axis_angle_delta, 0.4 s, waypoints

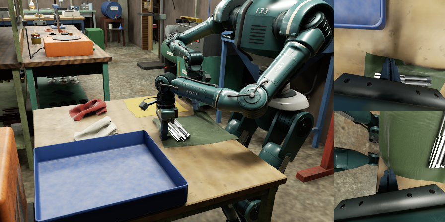R 259 -126 47, -1 17 -99, 94 34 5, 2. L 476 30 14, 2 0 -100, -19 -98 -1, 2. Base. Camera 873 958 518, -37 -85 -37, -92 40 2

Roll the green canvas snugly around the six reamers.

right position: 0.0 0.0 0.0; gripper: 0.0
left position: -0.2 0.0 1.2; rotation: -0.02 -0.99 0.14 5.8; gripper: 0.4
base: 0.0 0.0 0.0
